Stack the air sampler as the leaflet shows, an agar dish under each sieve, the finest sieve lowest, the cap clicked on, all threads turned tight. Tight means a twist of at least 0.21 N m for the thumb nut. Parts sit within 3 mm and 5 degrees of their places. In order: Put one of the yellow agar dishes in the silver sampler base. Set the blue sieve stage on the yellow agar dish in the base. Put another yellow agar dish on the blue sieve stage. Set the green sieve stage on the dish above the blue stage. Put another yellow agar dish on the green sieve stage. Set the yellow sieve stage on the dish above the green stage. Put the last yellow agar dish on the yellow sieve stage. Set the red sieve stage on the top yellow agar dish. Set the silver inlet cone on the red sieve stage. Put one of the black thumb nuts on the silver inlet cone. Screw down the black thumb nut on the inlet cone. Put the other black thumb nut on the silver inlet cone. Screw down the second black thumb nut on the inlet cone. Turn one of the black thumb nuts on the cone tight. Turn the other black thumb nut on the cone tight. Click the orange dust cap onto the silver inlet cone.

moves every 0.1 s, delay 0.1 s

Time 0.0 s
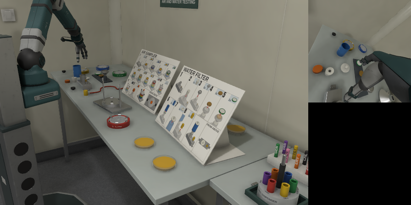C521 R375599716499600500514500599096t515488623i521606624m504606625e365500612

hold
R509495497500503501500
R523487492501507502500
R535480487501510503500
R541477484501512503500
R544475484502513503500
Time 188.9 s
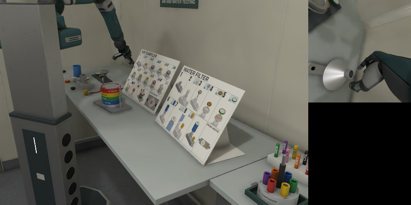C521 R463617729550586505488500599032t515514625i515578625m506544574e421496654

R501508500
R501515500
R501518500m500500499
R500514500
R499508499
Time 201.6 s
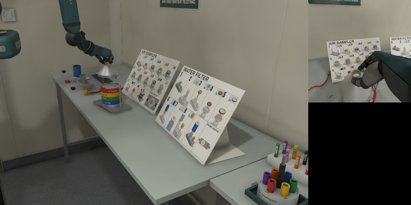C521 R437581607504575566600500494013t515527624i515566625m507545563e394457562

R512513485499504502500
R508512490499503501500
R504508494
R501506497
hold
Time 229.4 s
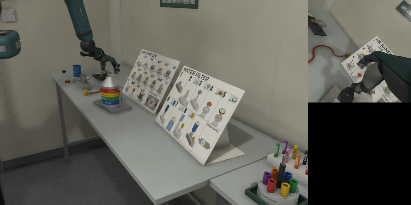C521 R437603630512598512566483573060t509513624i524588625m507588626e393473577

R504500490500502500500t501490500
R502501486500502500500t502489500
R499501485500502500500t504489500
R493501486t505490500
R490500490500500500500t506492500
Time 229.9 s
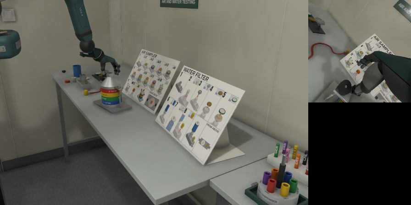C521 R437603625512598512568483571070t510503624i524588625m507588626e394472576

R487500496500499500500t506496500
R487500501500498500500t505499500
R489501507500497500500t504501500
R491501511500497500500t501505501
R495500513500498500500t500506501
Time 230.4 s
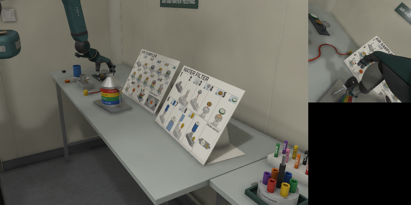C521 R431603626512598513565483574074t516499624i524588625m507588626e392472578

R501499514500498500500t499507501
R507500513t499508501
R512500510500501500500t498510500
R515500505t496512500
R517499500501502499500t492513500
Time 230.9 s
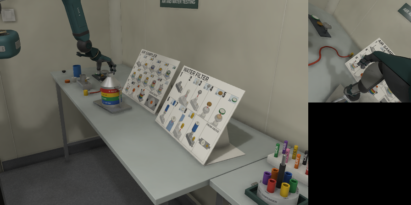C521 R433603631511599512565483574070t525503624i524588625m507588626e392473578

R514500493500502499500t489509500
R510500489500502500500t485505500
R503501486500502500500t488497500
R498501486t493494500
R493500488t496493500
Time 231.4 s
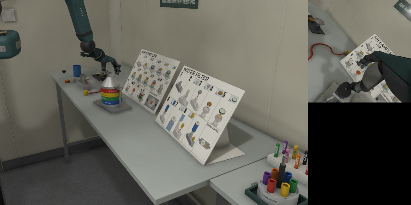C521 R438603626512598512568483571060t509513624i524588625m507588626e395473576

R490500491t500493500
R488500496500499500500t505495500
R486500502500498500500t507496500
R488500507500497500500
R491500511500497500500t508500501
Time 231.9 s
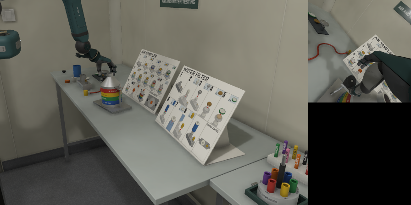C521 R432603624512598513566482573070t510503624i524588625m507588626e393472577

R496500514500498500500t508502501
R501500516500498500500t507505501
R507500514t505508501
R512500510500501500500t502510501
R515500505501502500500t499511501
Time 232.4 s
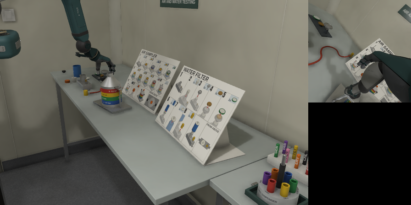C521 R432604631511599512564483575073t523500624i524588625m507588626e392473579

R516500499501502500500t495511500
R514500493500502500500t492507500
R511500489500502500500
R504500486500502500500t488497500
R498501485t489493499
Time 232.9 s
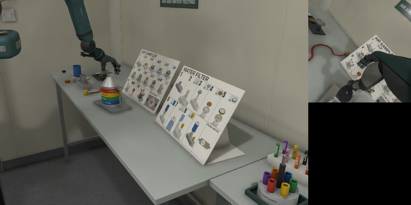C521 R438603628512598513568483571057t518516624i524588625m507588626e394473576

R493501485t491490499
R489501486500500500500t496488499
R485501491500499500500t500491500
R481501497500497500500t504496501
R485500500t505500501
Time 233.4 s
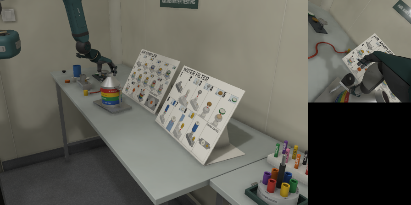C521 R432604622512598512567483572069t511504624i524588625m507588626e393472576

hold
hold
R500500500t501501500
hold
hold
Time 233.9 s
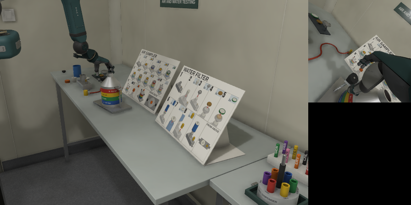C521 R430604622512598512567483573068t515505624i524588625m507588626e393471577

hold
R500500500
hold
R499500503
R497499510500498500500
R497499517500497500500
R502500518
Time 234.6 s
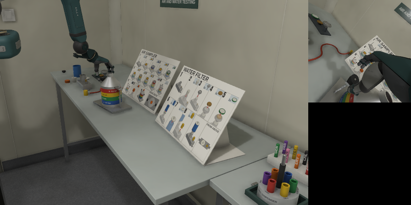C521 R429603625512599513565483574068t515505624i524588625m507588626e391472578

R508500515500499500500
R512499512
R514500508500501499500t498508501
R516500503501502499500t495510501
R516500498501502499500t490512501
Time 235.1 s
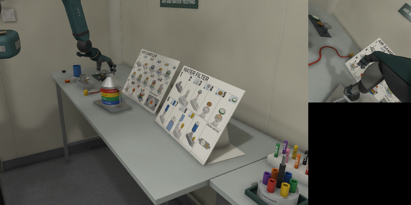C521 R433603631511599512565483574073t524500624i524588625m507588626e392474578

R513500492500502500500t489510500
R510500487500502500500t482508500
R502501485t484498499
R494501487500500499500t489495499
R490500491t497494500
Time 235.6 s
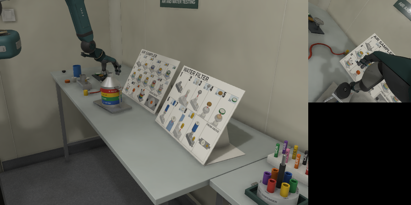C521 R438604626512599512569483571061t511512624i524588625m507588626e395473576

R489500493500499500500t504494500
R488500498500498500500t506496501
R485500503500497500500t507496501
R485500509500497500500t508498501
R487500513500497500500t509500500
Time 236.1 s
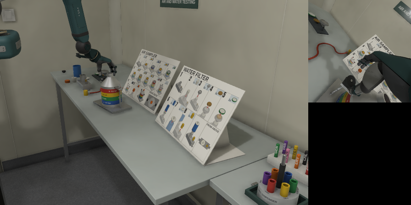C521 R432603624512598513566482573070t510503624i524588625m507588626e392472577

R493500518500497500500t508503500
R498501518500497500500t504503500
R499500512t499502500
Rt497501500
hold
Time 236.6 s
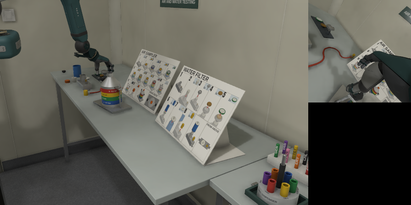C521 R429604632512598513562482576068t518505624i524588625m507588626e390473580

Rt498500500
hold
hold
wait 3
R501500499
hold
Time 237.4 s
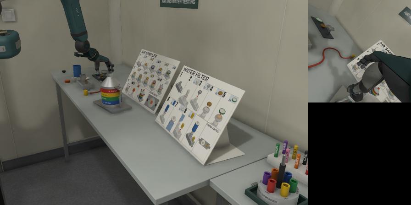C521 R429604632512598513563482576068t515505624i524588625m507588626e390473580

hold
hold
R503485499500501501500
R510472496499502501500t500501500m500499500
R524474490498505501500t500506500i500497500m500497499
R538485484497507502500t500503500m500497500
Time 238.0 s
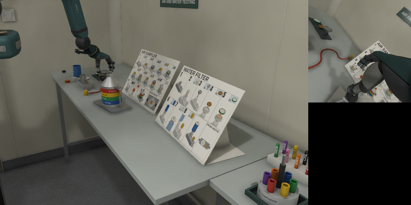C521 R432596630511599512564483575067t516506624i524588625m507588626e390466575

R546495480497509503500t500505500i500497500m500497500
R548501478497510503500t500502500i500497500m500497500
R547505475497510503500t500505500
R545507474497509503500t499502500i500497500m500497500
R543512472497509503500t500504500
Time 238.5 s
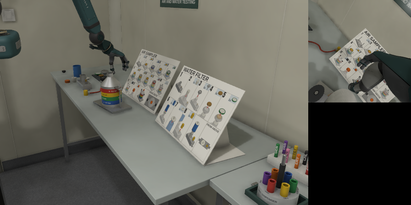C521 R455596619507600505577491563056t516512624i524583625m507583625e400469568

R541517472497508503500t500501500i500497500m500497500
R534523475498507503500t500504500
R526527480498505502500t500499500i500499500m500499500
R517529487498503502500t500504500i500498500m500498500
R509526492499502502500t500499500i500499500m500499500
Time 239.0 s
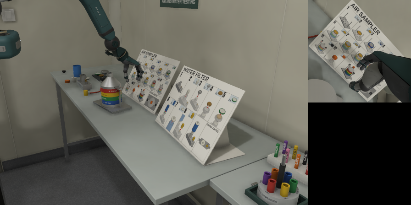C521 R472607607501600500584499554050t515515624i524580625m507580625e409482563

R504516496
hold
hold
hold
hold
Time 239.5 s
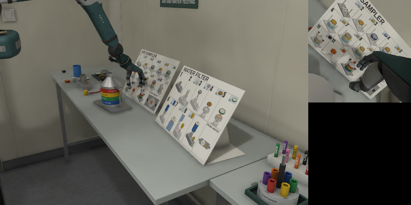C521 R474613606500600500585500553050t515515624i524579625m506579625e411486563

R500500500 B501500504
B503500510
B504500518
B506500526
R499500501 B508500534
